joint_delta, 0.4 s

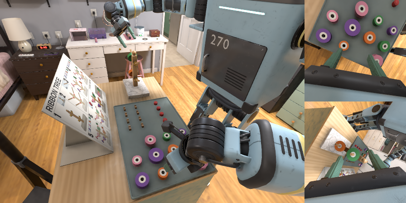R joints 97 83 -95 77 134 -103 -49, 326 -497 261, -26 69 -68, -61 43 67, 72. L joints 62 45 -66 99 79 -78 142, 436 195 91, -5 -32 -95, -99 -9 8, 72. Torso joints 509. Base. Camera 637 368 530, -39 -68 -62, -88 47 4

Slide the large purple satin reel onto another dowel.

R499499499500500500501500 L542369432456374477653500 B500500500
